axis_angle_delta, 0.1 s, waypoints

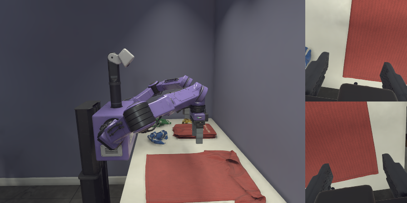R 461 -212 1094, 0 0 -100, 1 -100 0, 83. L 460 168 1094, 0 1 -100, 0 -100 -1, 86. Base. Camera 291 -1090 1456, -3 98 -21, 100 3 -3

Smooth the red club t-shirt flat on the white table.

right position: -0.1 -0.1 -0.1
left position: 0.0 0.0 -0.1; rotation: -0.36 -0.25 0.90 0.4
base: -2.9 0.0 0.0
